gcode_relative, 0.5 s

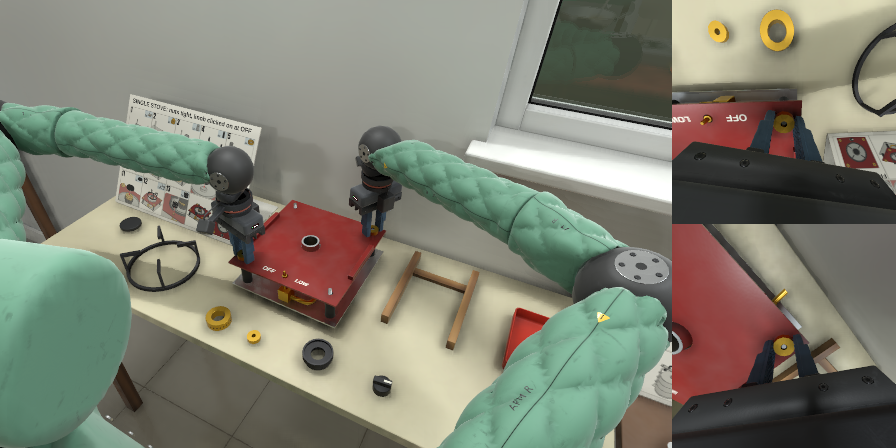R 768 141 100, 0 0 -100, 96 -27 0, 26. L 516 299 99, 0 0 -100, 4 100 0, 27. Base. Camera 121 -279 731, 60 49 -63, 64 -76 2

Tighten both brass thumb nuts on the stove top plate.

T1 G91 G1 X-0.2 Y0.1 Z-0.6 A0.0 B0.1 C33.3 S41.4
T2 G91 G1 X-1.0 Y0.5 Z-0.2 A0.2 B0.3 C-59.5 S18.5
